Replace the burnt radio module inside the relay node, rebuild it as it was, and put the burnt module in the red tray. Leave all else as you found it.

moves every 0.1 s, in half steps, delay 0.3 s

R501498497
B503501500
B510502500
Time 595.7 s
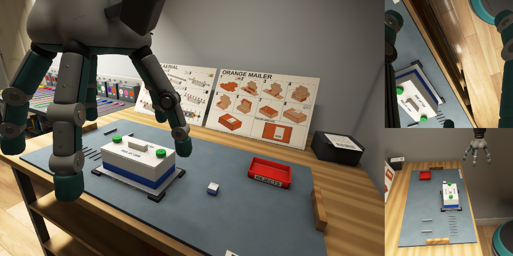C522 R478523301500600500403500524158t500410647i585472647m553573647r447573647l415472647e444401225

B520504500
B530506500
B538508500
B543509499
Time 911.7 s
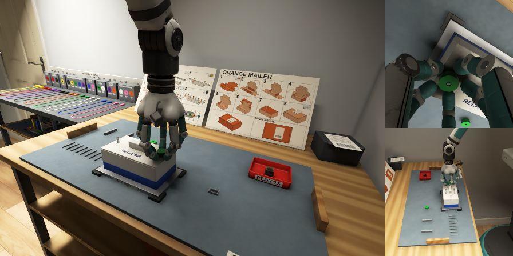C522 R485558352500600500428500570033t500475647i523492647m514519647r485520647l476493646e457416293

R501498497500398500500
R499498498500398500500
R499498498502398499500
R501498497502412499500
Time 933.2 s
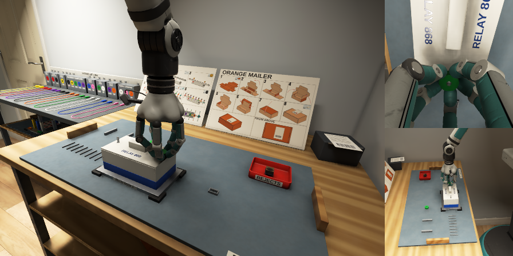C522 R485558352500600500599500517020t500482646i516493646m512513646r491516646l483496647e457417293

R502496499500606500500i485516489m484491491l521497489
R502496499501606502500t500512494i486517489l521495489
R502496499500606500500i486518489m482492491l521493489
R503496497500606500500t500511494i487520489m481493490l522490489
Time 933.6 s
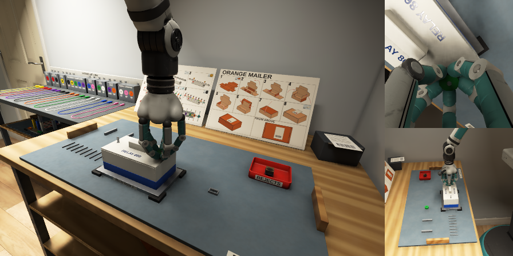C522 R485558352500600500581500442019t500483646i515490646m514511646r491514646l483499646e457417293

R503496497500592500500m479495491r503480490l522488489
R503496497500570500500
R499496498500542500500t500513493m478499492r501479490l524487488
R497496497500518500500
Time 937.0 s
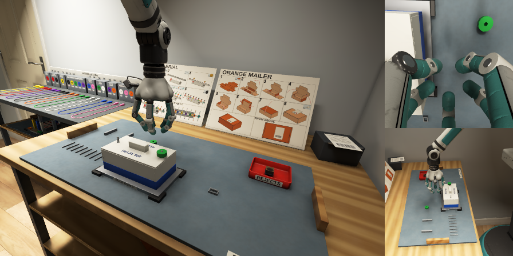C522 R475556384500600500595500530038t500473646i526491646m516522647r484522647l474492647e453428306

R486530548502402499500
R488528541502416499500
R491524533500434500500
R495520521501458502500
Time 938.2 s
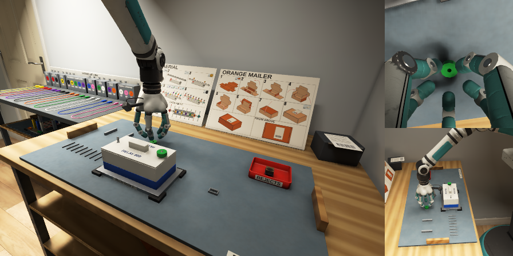C522 R469570403500600500504500600038t500473646i526491646m516522647r484522647l474492647e451450320

R499520498
R499526498
R501526497
R501520497
R501512497
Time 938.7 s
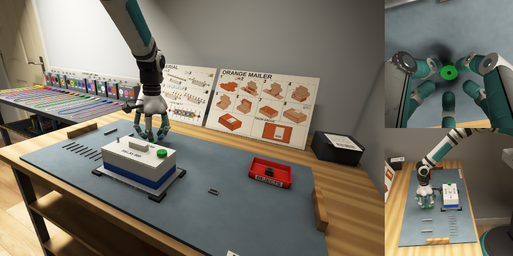C522 R469572403500600500504500600038t500473646i526491646m516522647r484522647l474492647e451451321

R501504497
R501500497
hold
hold
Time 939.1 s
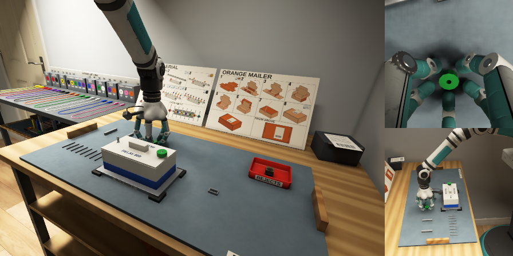C522 R469577403500600500504500600038t500473646i526491646m516522647r484522647l474492647e451454322

Rt500501500i499501500m499498500r501499500l502500500
Rt500504500i496502500m497496500r503496500l505501500
Rt500504500m497496500
Rt500504500i495501500m497496500r503496500l505502500
Rt500504500i495501500m497496500r503496500l505502500
Rt500504500i495501500m497496500r503496500l505502500
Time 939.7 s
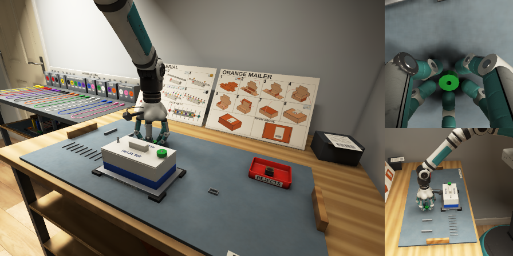C522 R469577403500600500504500600033t500475646i524493647m515520647r485520647l477492647e451455322

Rt500504500i495502500m496495500r503496500l505502500
Rt500501500i495502500m499499500r504496500l505502500
Rt500502499i496501498m497496497r503497498l504502498
Rt500507496i490503494m493490493r506491494l511504493
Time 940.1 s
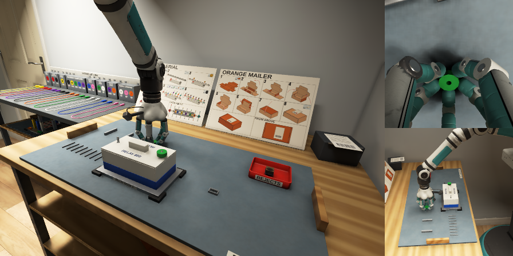C522 R469577403500600500504500600023t500480647i519494647m512516647r488515647l482494647e451455322

Rt500512493i484505489m489485489r510486489l517506489
Rt500513493i482506489m488484489r510485489l518506488
R501496497
R501492497i483506490m490484490l517506490
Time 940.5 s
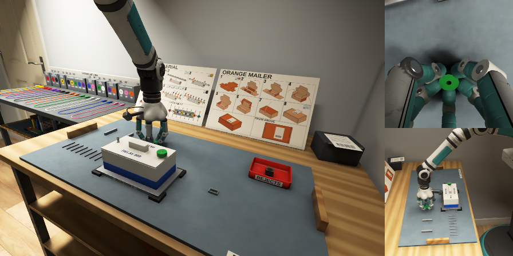C522 R469577403500600500504500600020t500481646i517494647m511515647r490514647l483494647e451455322

R501486497
R501476497
R500470496500496500500
R499470492500486500500
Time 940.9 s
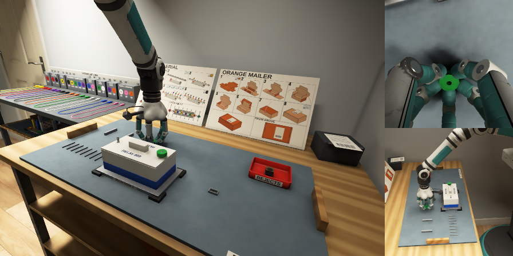C522 R469577403500600500504500600019t500481646i517494646m510514646r490514646l484494646e451454322

R495470487500472500500
R489466476500452500500
R486458469500432500500
R483454461500418500500
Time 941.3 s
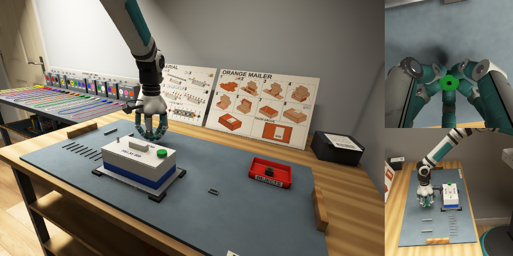C522 R468571402500600500497500600019t500481646i517494646m510514646r490514646l484494646e451450321

R482452458500408500500
R482452458500404500500l516507490
R481454456498404501500
R481460456498404501500
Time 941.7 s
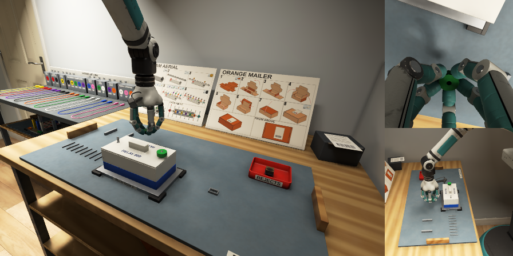C522 R465562395500600500446500584019t500481646i517494646m510514646r490514646l484494646e449440316

R481468456500404500500
R481474456500404500500
R481478456498404501500i482505490m491483490l516507490
R481484456498402501500
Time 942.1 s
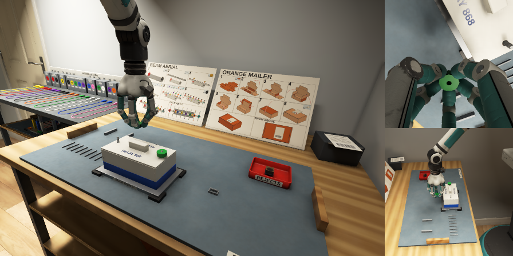C522 R460553386500600500403500526019t500481646i517494646m510514646r490514646l484494646e446428308

R482490458500404500500
R482496458500408500500i482506489r508485490
R483500460500412500500
R485502467500426500500
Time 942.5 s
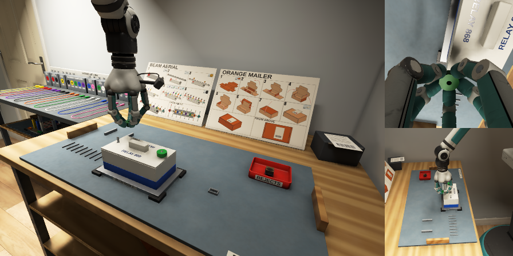C522 R456549377500600500411500454019t500481646i517494646m511514647r491514646l484495646e443420301

R490506474500444500500
R494508485500466500500
R499508492498484501500
R500508496
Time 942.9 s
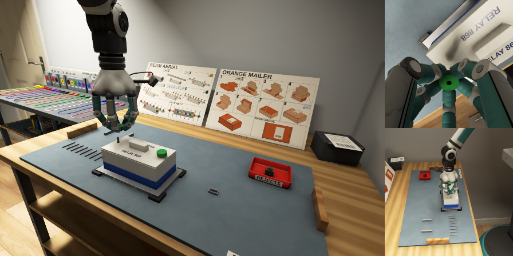C522 R452550369500600500453500412019t500481646i517494646m511514647r490514646l484495646e442416297

R501506497
R501502497503500501500
hold
R503496497500500500500i482507489m490484489r507485491l516506490
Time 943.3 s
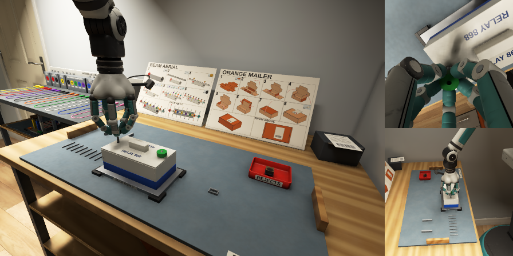C522 R451552368500600499463499407019t500481646i517494646m511514647r490514646l484495646e441416297

hold
R501498497
hold
R499502498
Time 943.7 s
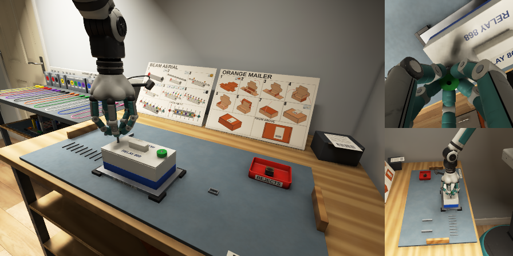C522 R452552368500600500463500407019t500481646i517494646m511514647r490513646l484494646e441416297

R499506498
R499508498
R501508497
R501506497
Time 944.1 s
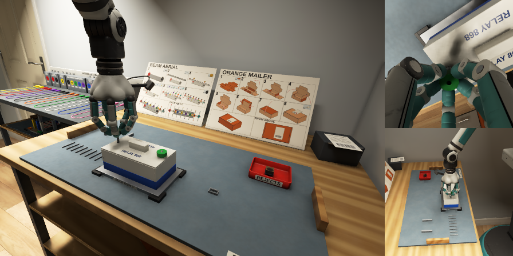C522 R451553368500600500463500407019t500481646i517494646m510514647r490513646l484494646e441416298

hold
R501500497
Ri482506489m492483489l516507490
hold
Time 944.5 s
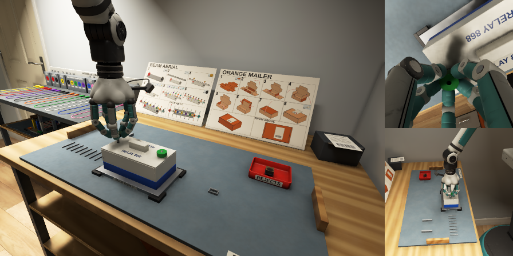C522 R451554368500600500463500407019t500481646i517494646m510514647r490513646l484494646e441417299

hold
R501502497
R501504497
R501506497
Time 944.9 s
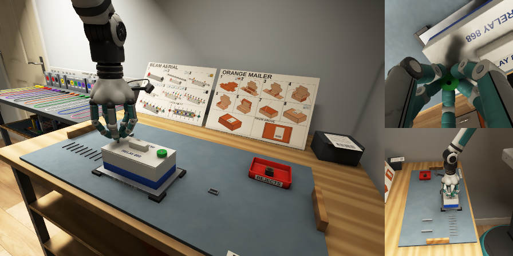C522 R451555368500600500463500407019t500481646i517494646m511514646r490513646l484494646e441418299

R501508497
R502508499
R502506499502502499500
R501502497502512499500
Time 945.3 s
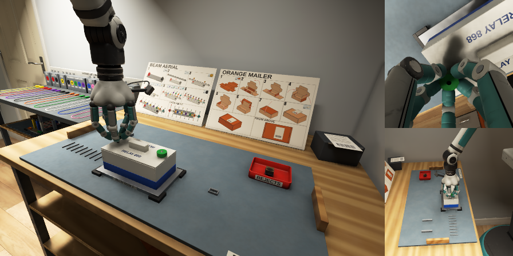C522 R451556368500600500463500407019t500481646i517494646m511514646r490513646l484494646e441418299

R502500499500526500500
R502500499500558500500
R502500499500588500500
R501500497501602502500
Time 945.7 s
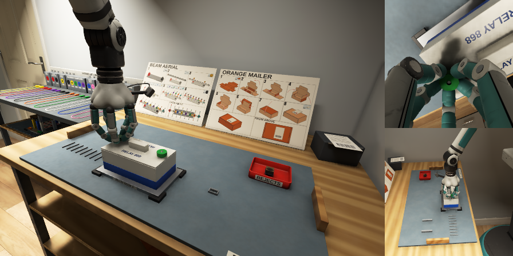C522 R451557368500600500457500410019t500481646i517494646m511514646r490513646l484494646e441419300

R501500497501604502500
R501500497500606500500
R501500497500604500500
R501500497500604500500
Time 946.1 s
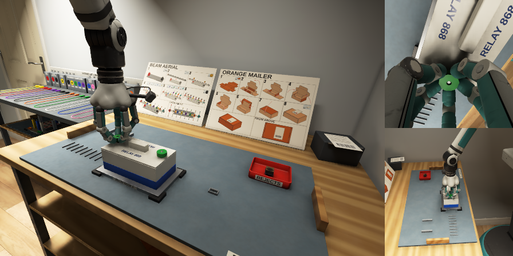C522 R451557368500600500411500454019t500481646i517494646m511514646r490514646l484495646e442419300

R501498497500604500500
R501500497500604500500
R500500496500604500500
R500498496501604502500
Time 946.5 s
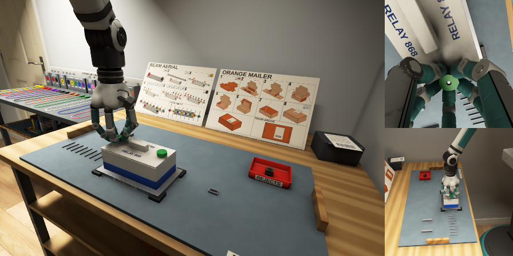C522 R451557368500600500405500531019t500481646i517494646m511514646r490514646l484495646e442419300

R500498496501604502500
R500498496500604500500
R500498496500604500500
R499498496500604500500t501512494m491484490r507484491l517505490
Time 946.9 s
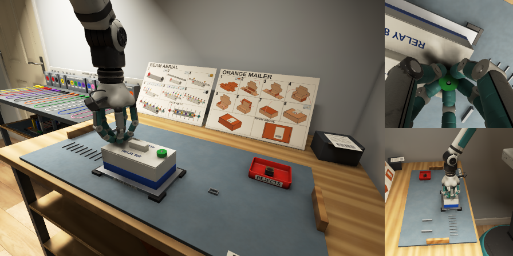C522 R451557368500600500455500589019t500481646i517494646m511513646r490514646l484495646e442419300

R499498496501606502500
R499498498501606502500
R499498498500604500500
R499498498500604500500
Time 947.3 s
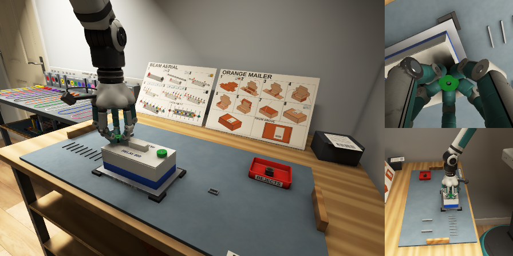C522 R451557368500600500532500595019t500481646i516494646m511514646r490514646l483495646e442419300

R499498498501604502500
R499498498501604502500
R499498498500604500500
R499498498500604500500
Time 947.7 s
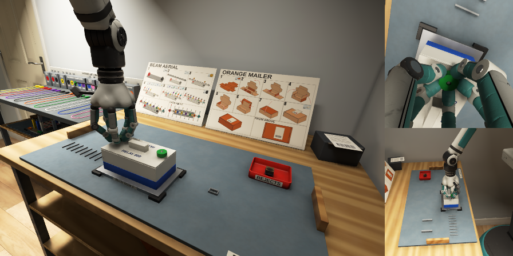C522 R451557368500600500590500544020t500481646i517494646m510514646r490514646l484494646e442419300

R499498498502604499500
R499498498502604499500
R499498498501604502500
R499498498501604502500
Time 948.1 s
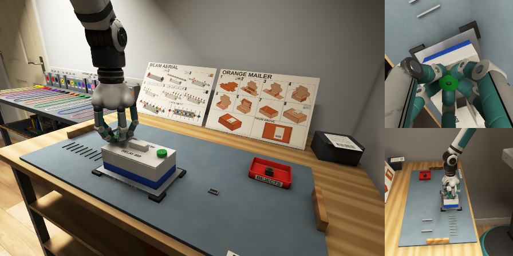C522 R451557368500600500594500467019t500481646i517494646m510514646r490514646l484494646e442419300

R500498500500600500500
R500498500500582500500
R500498500502558499500
R500498500502532499500
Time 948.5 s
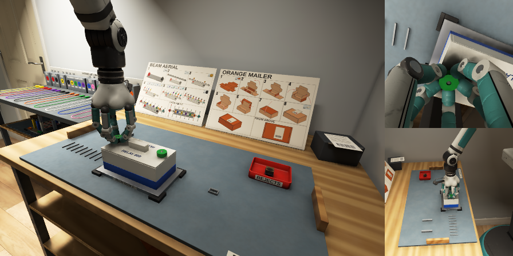C522 R451557368500600500543500410019t500481646i517494646m510514646r490514646l484494646e442419300

hold
hold
R502500499t500509495i487505492m494487493r506488493l513504493
R502502499500496500500t500503499i495502498m498496498r502496498l504502498
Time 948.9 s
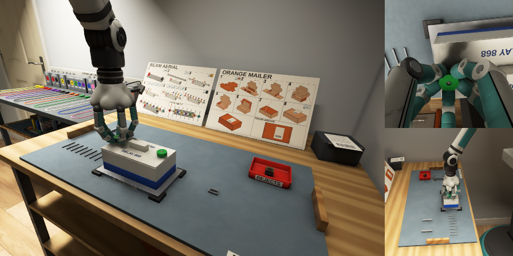C522 R451557368500600500508500400019t500481646i517494646m510514646r490514646l484494646e442419300

R502502499500488500500t500499500i501500500m500501500r500501500l499500500
R502502499500476500500
R502502499500458500500t500499500m501500500r499500500
R502500499500440500500t500499500i500499500r499500500l499500500
R503498497501420502500t500497500i503498500m502501500r498502500l497499500
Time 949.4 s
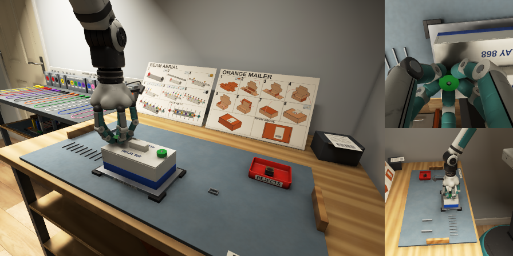C522 R451557368500600500511500401022t500481646i518494646m511516647r489515647l483494647e442419300

R503498497501406502500t500497500i504498499m503502499r498503499l496499499
R501498497500400500500m502502499r499503499
R501498497502398499500i502499500m502502500r499503500l497500500
R501498497500396500500t500499500m501502500
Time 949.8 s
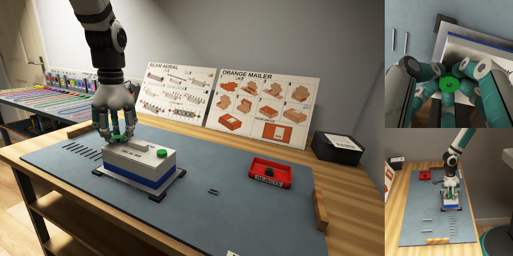C522 R451558368500600500552500415025t500479646i520494646m512517647r487516647l481493647e442419301

R501498497500398500500i501500501
R501498497500398500500
R501498497500398500500
R501498497500398500500r500501500
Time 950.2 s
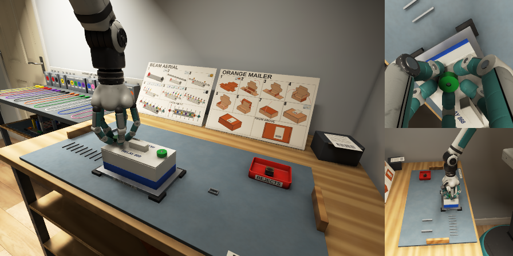C522 R451558368500600500597500475031t500477646i523492646m514519646r486519646l478492646e442419301

R501498497500398500500
R501498497500398500500
R501498497500398500500
R503498497500398500500
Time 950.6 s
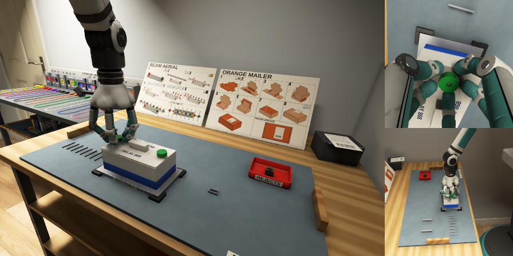C522 R451558368500600500587500550032t500476646i523492647m514520646r486519647l477493646e442419301

R504498499500398500500
R502498499500398500500
R501500497500398500500
R501500497500398500500
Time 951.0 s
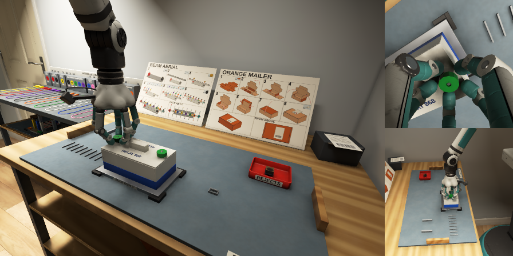C522 R451558368500600500527500596032t500476646i523492647m514520646r486520647l477493646e442419300

R501498497500398500500
R501498497500398500500
R501498497500398500500
R501498497500398500500
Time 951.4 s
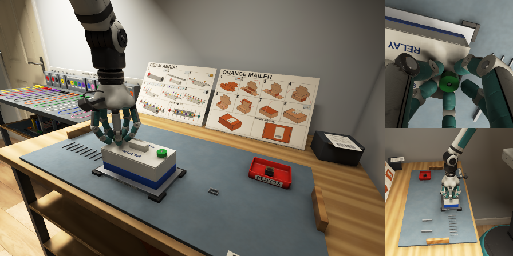C522 R451558368500600500451500587032t500476646i523492647m514520646r486520647l477493646e442419301

R501498497500398500500
R501498497500398500500
R501498497502398499500
R501498497502398499500
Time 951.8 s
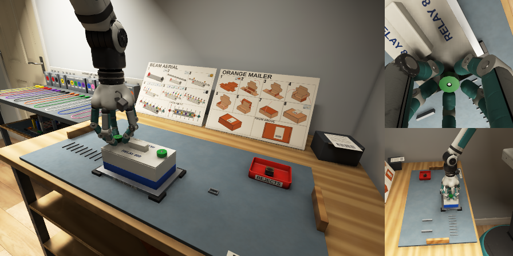C522 R451558368500600500404500528032t500476646i523492647m514520646r486520647l477493646e442419301

R501498497500398500500
R501498497500398500500
R501498497500414500500
R501498497500436500500
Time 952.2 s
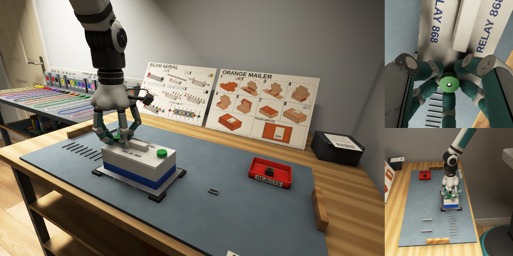C522 R451558368500600500412500453032t500476646i523492647m514520646r486520647l477493646e442419300

R501498497500462500500
R501498497500484500500
hold
hold
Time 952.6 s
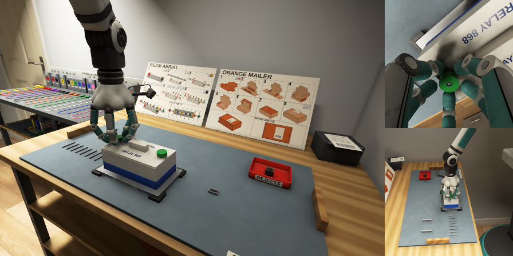C522 R451558368500600500457500410032t500476646i523493646m514520646r486520647l477493646e442419301

R503498497501506502500t500502500i498500500m499498500r501498500l501501500
R503498497501510502500t500504500i496501500m497496500r503496500l504501500
R504498499500522500500i496501500
R501498497500536500500t500504500i495502500m497496500r503496500l504501500
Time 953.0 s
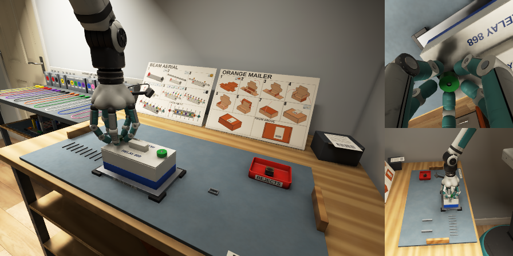C522 R451558368500600500464500407032t500476646i523493646m514520646r486520647l477493646e442419301

R501498497500564500500t500504500i495502500m497496500r503496500l504501500
R501498497500590500500t500504500i495502500m498498500r503495500l504502500
R501500497500600500500t500501500i499500500m499499499r501498499l501500500
R501500497500602500500t500505497i493502496m494493495r505492495l507502496
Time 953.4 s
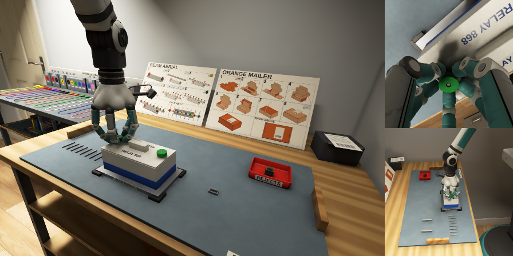C522 R452558368500600500449500414024t500480646i519494647m512516647r488516647l481494646e442419301

R501500497500602500500t500510494i486505491m490487491r509487491l514504492
R502500499500602500500t500513492i482506488m488484488r511483488l518506489
R502498499500604500500t500512493i483506489m488485489l517506490
R502498499500604500500
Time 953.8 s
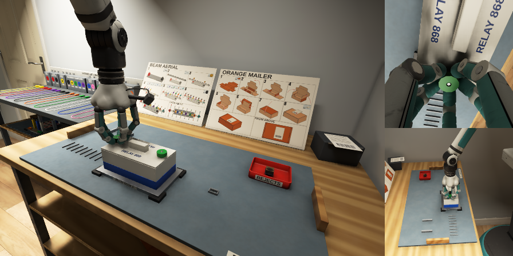C522 R451558368500600500405500469022t500481647i517494647m512515647r490516647l482494647e442419300

R502496499500602500500l516505491
R501496497500602500500
R502496499500602500500
R502496499500604500500
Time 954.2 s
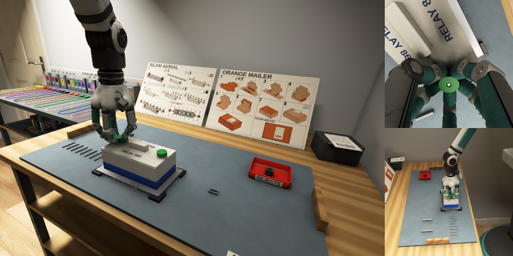C522 R451558368500600500411500545020t500482646i516495646m511514646r491515646l483494646e442419301

R503496497502604499500
R503496497502602499500
R504496499501602502500r509484490l515506491
R504496499501604502500
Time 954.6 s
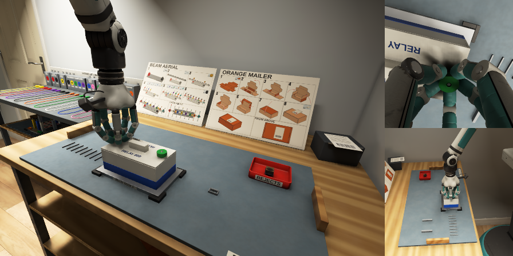C522 R451558368500600500468500595020t500482646i516495646m511514646r491515646l484494646e442419301

R501496497500604500500
R501496497500602500500
R503496497500602500500
R503496497500602500500
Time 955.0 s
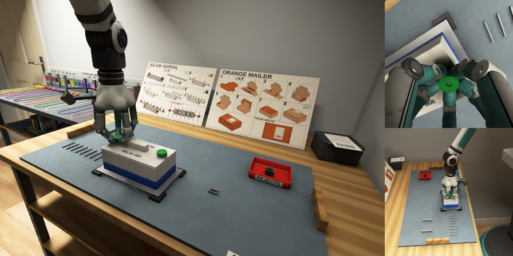C522 R451558368500600500544500590020t500482646i516495646m511514646r491514646l484494646e442419301

R503496497500604500500
R503496497500604500500
R503496497500602500500
R501496497500602500500l515507491
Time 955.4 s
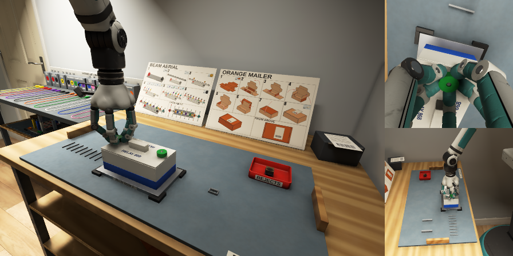C522 R451558368500600500594500533020t500482646i516495646m511514646r490514646l484494646e442419301

R501496497502604499500
R503496497502604499500
R503496497501602502500m489485491
R501496497501598502500
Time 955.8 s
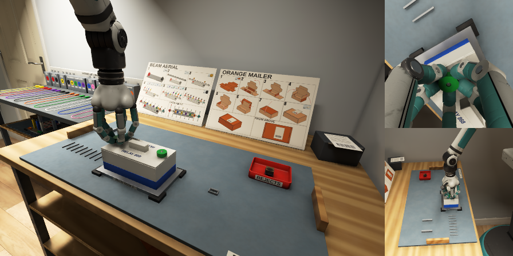C522 R451558368500600500590500457020t500482646i516495646m511514646r490514646l483494646e442419301

R501496497500580500500
R501496497500558500500
R501496497500532500500
hold
